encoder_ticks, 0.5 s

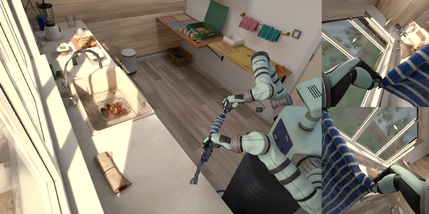R joints 138 46 -85 106 124 -111 132, 412 -7 1367, 24 -4 -97, 96 -15 25, 0, tips 13 32 106, 18 44 106, 1 41 107. L joints 114 88 -78 104 106 -63 51, 522 254 1391, 39 -11 -91, -88 25 -41, 0, tips 11 -31 105, 18 -40 105, 4 -40 106. Torso joints 337. Base. Camera 683 792 2063, 4 -74 -67, -99 -11 6
3619,2571,1085,3254,3453,786,3553,0,13,32,106,18,44,106,1,41,107,3349,3049,1156,3229,3258,1326,2632,0,11,-31,105,18,-40,105,4,-40,106,337,0,0,2048

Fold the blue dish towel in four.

3690,2402,1057,3118,3560,760,3638,0,15,59,95,16,28,99,4,32,101,3263,3045,1198,3081,3422,1391,2311,0,15,-56,94,16,-26,98,4,-31,101,337,0,0,2048
